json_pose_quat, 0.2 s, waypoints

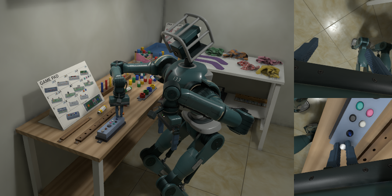R 393 -94 60, 0 -1 -100, 100 -7 0, 13. L 352 432 237, 0 0 -100, 0 -100 0, 110. Base. Camera 775 1193 838, -35 -82 -44, -93 37 5
{"right": {"position": [0.393, -0.094, 0.060], "rotation": [0.001, 0.732, 0.681, -0.003], "gripper": 0.013}, "left": {"position": [0.352, 0.432, 0.237], "rotation": [0.000, -1.000, 0.000, 0.000], "gripper": 0.110}, "base": [0.000, 0.000, 0.000]}

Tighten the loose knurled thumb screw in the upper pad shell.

{"right": {"position": [0.392, -0.093, 0.060], "rotation": [0.001, 0.872, 0.489, -0.003], "gripper": 0.000}}
